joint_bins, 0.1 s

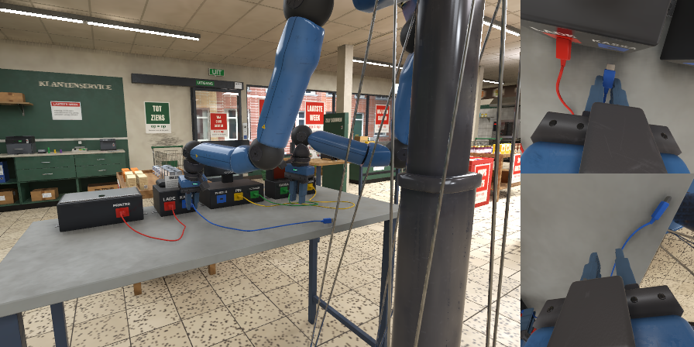R joints -50 0 107 -2 -104 121, 323 62 82, 7 3 -100, -94 -32 -8, 28. L joints 21 14 81 7 -77 -22, 570 378 47, 34 0 -94, 0 -100 0, 16. Torso joints 803. Base. Camera -466 648 320, 87 -48 -15, -48 -87 -1

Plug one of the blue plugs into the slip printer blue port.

129 122 134 130 124 140 75 127 130 125 128 130 128 0 128 128 128 128
